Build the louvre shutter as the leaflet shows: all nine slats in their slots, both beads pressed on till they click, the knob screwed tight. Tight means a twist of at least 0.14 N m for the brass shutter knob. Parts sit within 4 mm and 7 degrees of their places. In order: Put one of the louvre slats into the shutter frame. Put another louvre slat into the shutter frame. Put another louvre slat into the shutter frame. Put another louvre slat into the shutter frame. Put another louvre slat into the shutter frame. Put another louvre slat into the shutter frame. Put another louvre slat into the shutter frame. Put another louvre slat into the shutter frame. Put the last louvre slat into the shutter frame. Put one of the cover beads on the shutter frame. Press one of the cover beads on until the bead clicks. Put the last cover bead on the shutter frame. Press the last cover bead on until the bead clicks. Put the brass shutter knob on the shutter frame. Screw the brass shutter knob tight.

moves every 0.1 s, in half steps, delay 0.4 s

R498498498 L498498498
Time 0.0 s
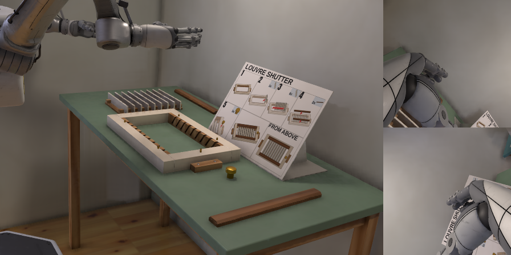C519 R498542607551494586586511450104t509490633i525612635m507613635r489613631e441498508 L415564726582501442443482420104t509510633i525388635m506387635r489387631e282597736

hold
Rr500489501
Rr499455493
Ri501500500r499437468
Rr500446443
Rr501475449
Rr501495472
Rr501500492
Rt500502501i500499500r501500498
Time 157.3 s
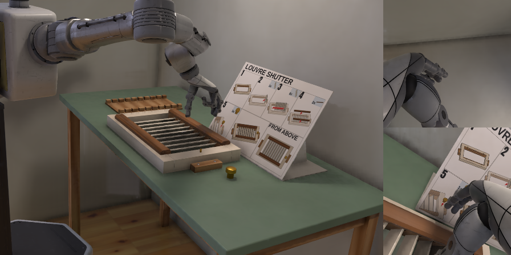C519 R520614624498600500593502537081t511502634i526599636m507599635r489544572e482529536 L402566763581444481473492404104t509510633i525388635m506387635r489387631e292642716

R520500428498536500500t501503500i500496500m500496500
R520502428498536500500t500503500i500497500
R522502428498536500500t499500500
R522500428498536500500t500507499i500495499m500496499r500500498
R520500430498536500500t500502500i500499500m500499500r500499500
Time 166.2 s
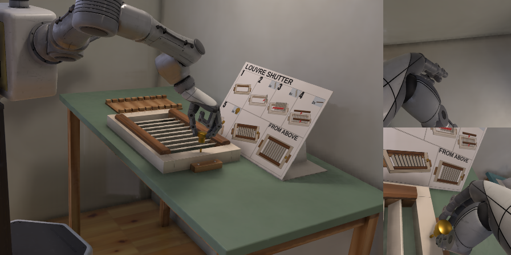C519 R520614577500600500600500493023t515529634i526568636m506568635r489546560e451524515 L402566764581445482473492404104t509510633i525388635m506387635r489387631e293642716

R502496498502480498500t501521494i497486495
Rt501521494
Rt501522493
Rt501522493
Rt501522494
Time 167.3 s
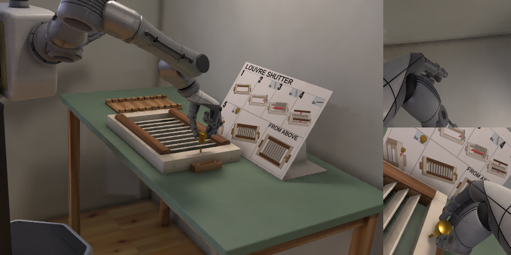C519 R520615577500600500593500538023t515529634i525567636m506568635r489546560e445521514 L402566764581445482473492404104t509510633i525388635m506387635r489387631e292642716

R498504498t501522493
R498502498t501522494
R500502498t501522494
R500500500t501522494
R498498502t501522493
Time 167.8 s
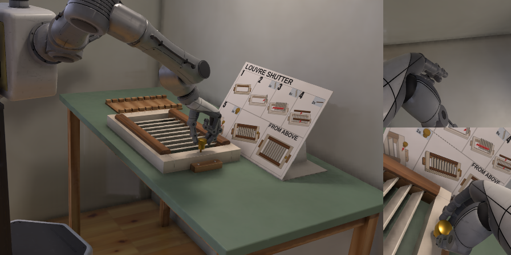C519 R520620577500600500593500538023t515528634i525567636m506568635r489546560e448522515 L402566764581445482473492404104t509510633i525388635m506387635r489387631e292642716

R496498503t501522493
R496498501t501522494
R496496499t500522494
R498498498t500522494
Rt500522494
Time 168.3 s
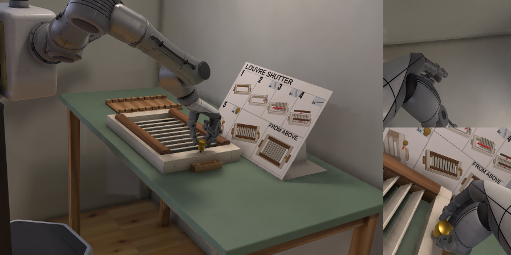C519 R520621577500600500593500538023t515528634i525567636m506568635r489546560e449522515 L402566764581445482473492404104t509510633i525388635m506387635r489387631e292642716

R498500500t500522494
Rt500522494
Rt500522494
Rt500522494
Rt500522493
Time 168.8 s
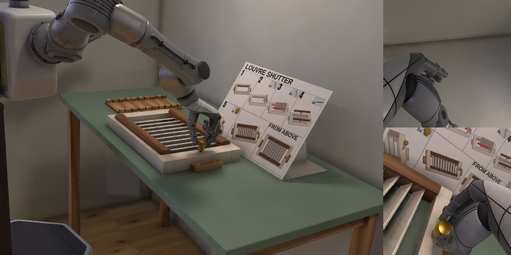C519 R520621577500600500593500538023t515528634i525567636m506568635r489546560e449522515 L402566764581445482473492404104t509510633i525388635m506387635r489387631e292642716

R498500500t500524493i498485495m500491497
R498502500500502500500t500525492m500491496
R498504498500506500500t500525492
R498504498500512500500t500525492e504512497
R498504500500524500500t500525492
R498504500500540500500t500525493
R498504500500564500500t500525493
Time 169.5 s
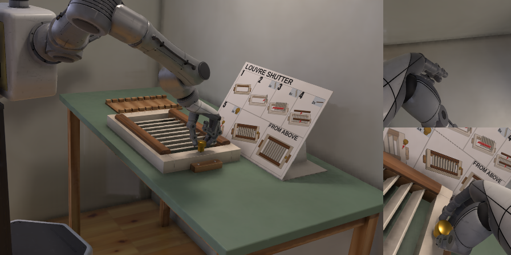C519 R520622577500600500593500537023t515528634i526567636m506567635r489546560e449522515 L402566764581445482473492404104t509510633i525388635m506387635r489387631e292642716

R498504500498590500500t500525493
R498504500498606500500t500525493
R498504500498612500500t500525492m500491497
R498504500498612500500t500525492
R498504500498612500500t500525492
